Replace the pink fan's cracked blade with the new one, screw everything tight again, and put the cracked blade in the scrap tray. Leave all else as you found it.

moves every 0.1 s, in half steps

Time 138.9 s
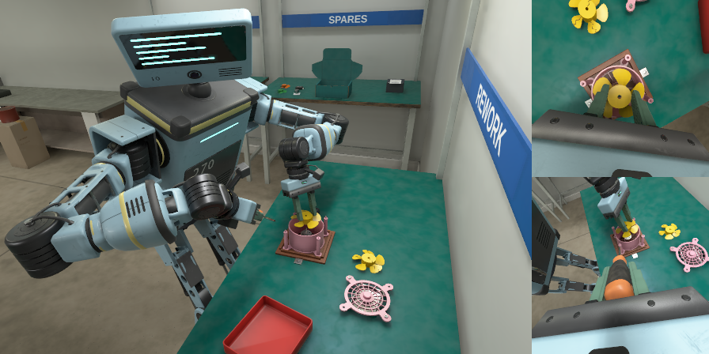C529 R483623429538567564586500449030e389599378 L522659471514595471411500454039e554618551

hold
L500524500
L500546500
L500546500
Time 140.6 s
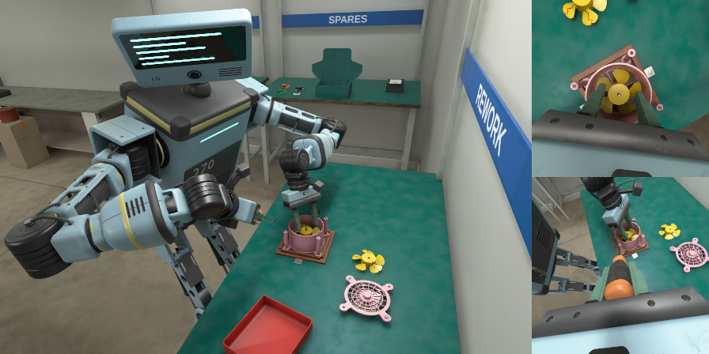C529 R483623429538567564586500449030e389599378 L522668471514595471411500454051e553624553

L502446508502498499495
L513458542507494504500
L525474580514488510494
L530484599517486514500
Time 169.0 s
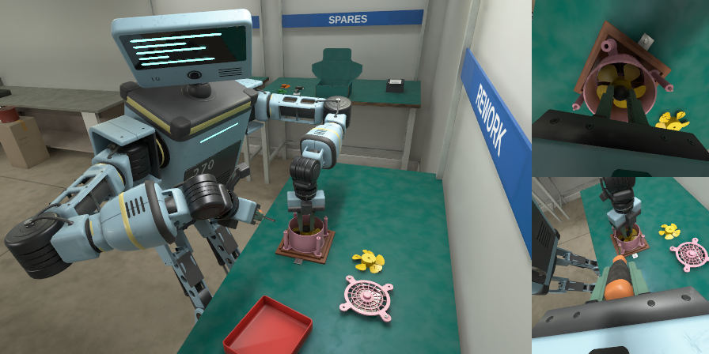C529 R483623429538567564586500449030e389599378 L521672472500600500600500497023e555600539

L500502500500500500517
hold
hold
hold
L500498500
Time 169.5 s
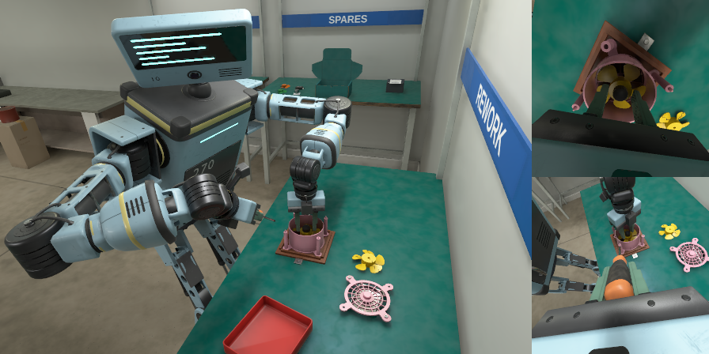C529 R483623429538567564586500449030e389599378 L521672472500600500600500497040e555600539

L500480500
L500462500
L500452500
L501456498500494500500e501470502
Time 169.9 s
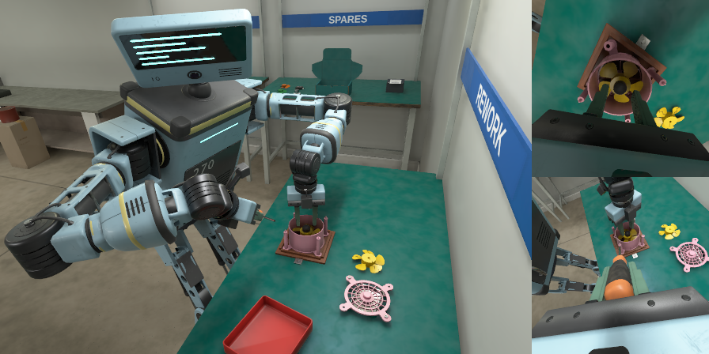C529 R483623429538567564586500449030e389599378 L521665472501600500600499497040e555597540

L511470480496464499500
L521484460491432499503
L527492452487416498500
L527492452487412498500
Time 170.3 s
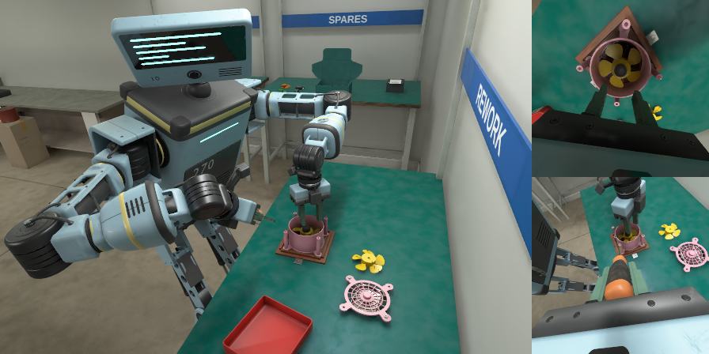C529 R483623429538567564586500449030e389599378 L525661465503600495593500538043e555594538

L527492452485412500500
L527492450484412503500
L527494452483412505500e495502483
L525496453483414505500
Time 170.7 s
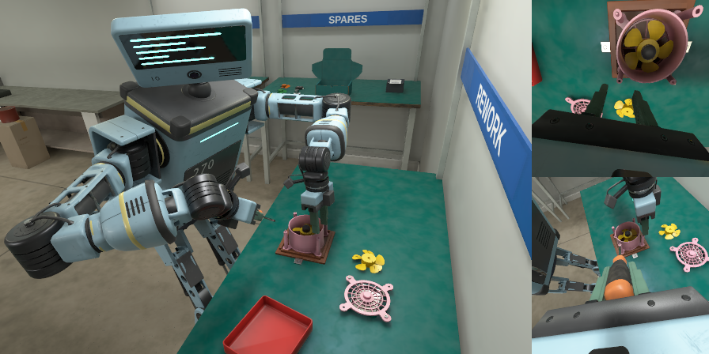C529 R483623429538567564586500449030e389599378 L531659455507599487550508586043e553595534

L527496452481414508500
L527498450480414510500
L529500451478414511500
L527498452479414513500
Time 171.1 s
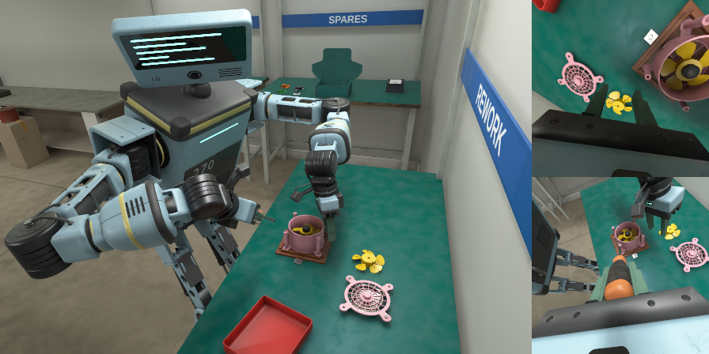C529 R483623429538567564586500449030e389599378 L537658444511597479488522597043e552598530

L527500452477416515500
L527500452477416515500
L527502452476416518500
L527502450475416520500
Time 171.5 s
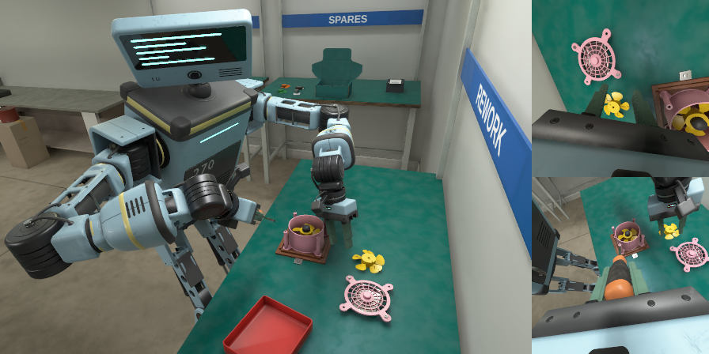C529 R483623429538567564586500449030e389599378 L543658434515595471432531566043e549602525

L527504450475418520500
L527504452473418523500
L527504452472420523500
L527506452472420525500
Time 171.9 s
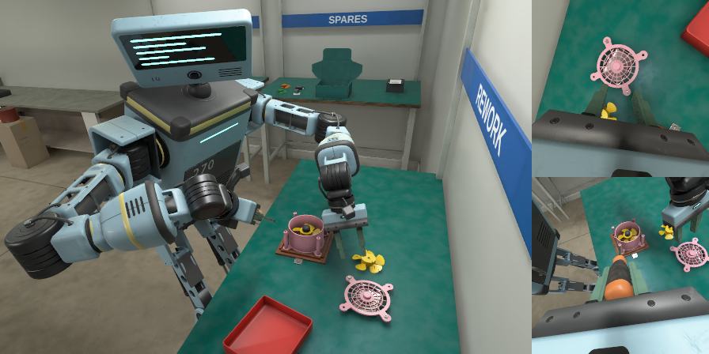C529 R483623429538567564586500449030e389599378 L548660424519591464403523509043e546607520

L525508453471422528500e480518475
L523516458473426527500
L521540464481448518500
L517564472488474510500
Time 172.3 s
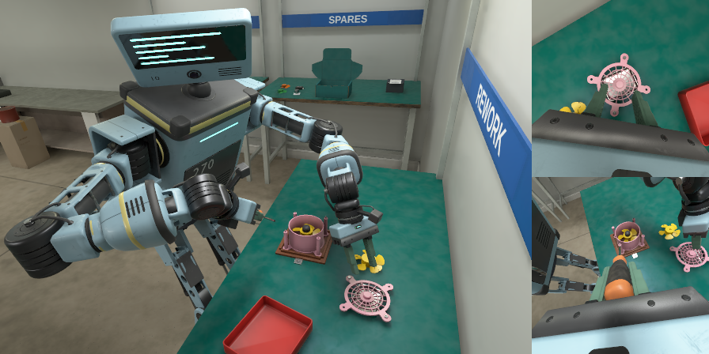C529 R483623429538567564586500449030e389598378 L553664415522588458409502458043e541612515

L510546484
L503516495498498501500
hold
hold
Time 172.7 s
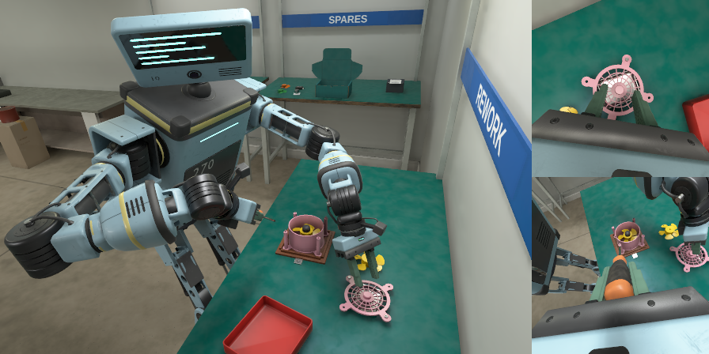C529 R483623429538567564586500449030e389599378 L555670412522587457411500454043e539615513

L505528490
L509554483
L504554486500498500500
L502534493
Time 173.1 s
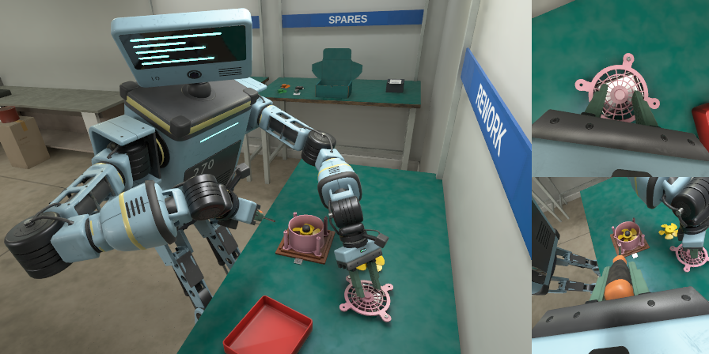C529 R483623429538567564586500449030e389599378 L556678410522588457412500453043e535619509

L499516498
L500506500
hold
L500500500500500500460
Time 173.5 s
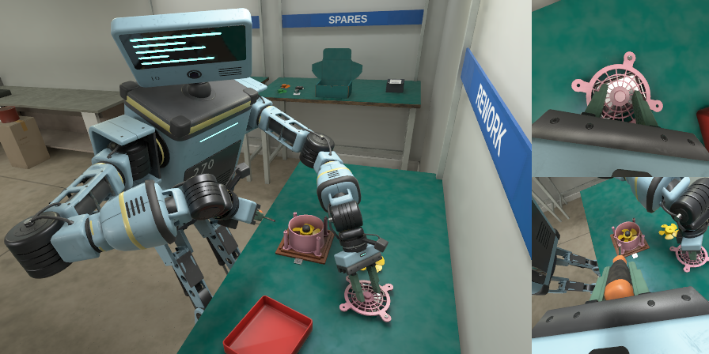C529 R483623429538567564586500449030e389599378 L556681410523587457412500453043e534620509

L500500500500500500460
L500500500500500500461
hold
hold
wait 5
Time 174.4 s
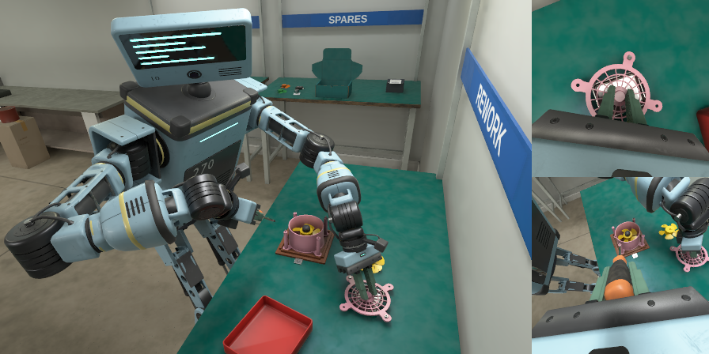C529 R483623429538567564586500449030e389599378 L556681410523587457412500453019e534620509

L499498498
hold
hold
hold
L501488502
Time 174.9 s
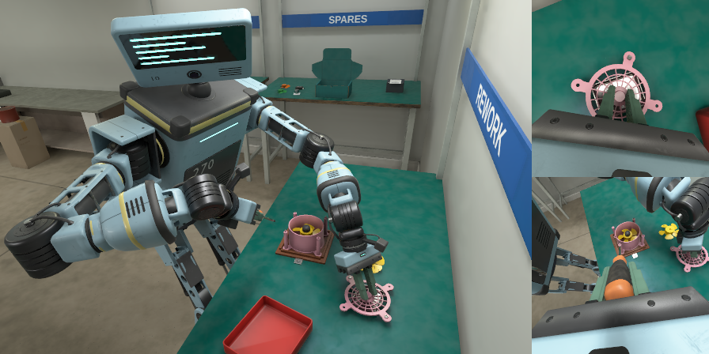C529 R483623429538567564586500449030e389599378 L556680410523587457412500453019e533620508

L499474504
L494462514
L487458527
L481448539
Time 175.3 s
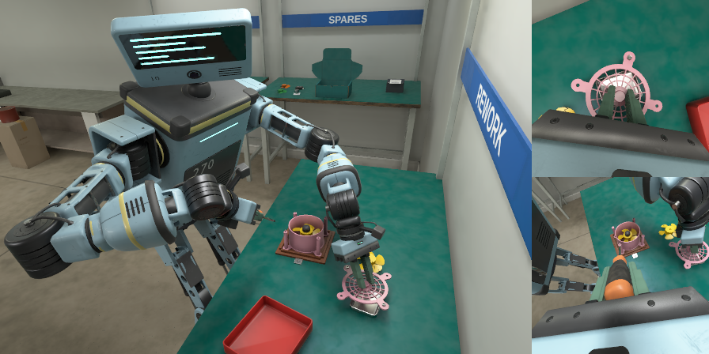C529 R483623429538567564586500449030e389599378 L554672413523587457412500453019e538617513

L477442547
L474442552
L473448554
L471458561
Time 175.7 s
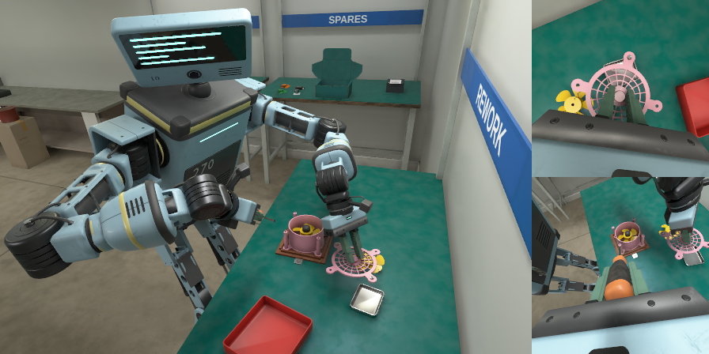C529 R483623429538567564586500449030e389599378 L548660425523587457412500453019e546613523

L468468566
L465482571502502501500
L462494574
L461500577
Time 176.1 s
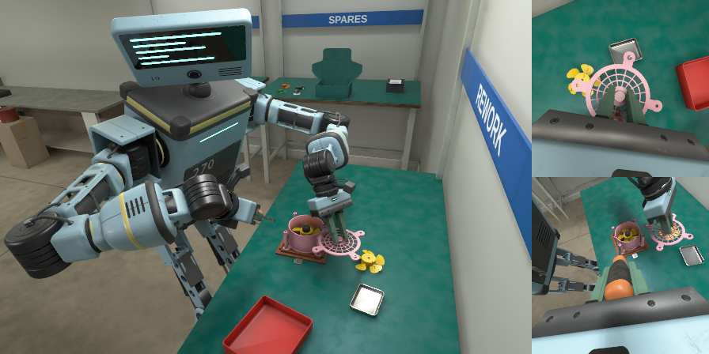C529 R483623429538567564586500449030e389599378 L541656440522587457411500454019e552612535

L461504579e518502557
L461504577500500500500e515500556
L463504576
L462504574
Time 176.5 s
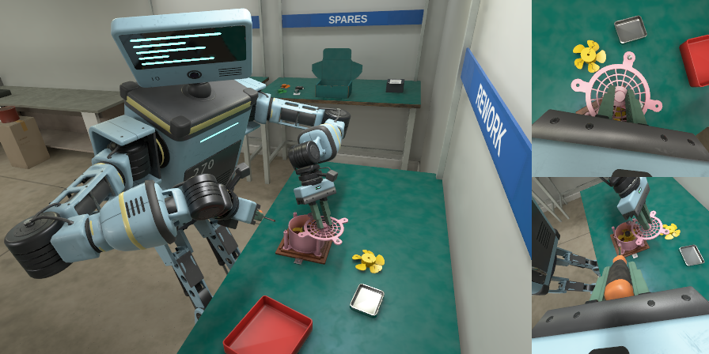C529 R483623429538567564586500449030e389599378 L533657457523587457411500454019e555612547

L464504574
L462504574
L463504572
L465504569e501500544
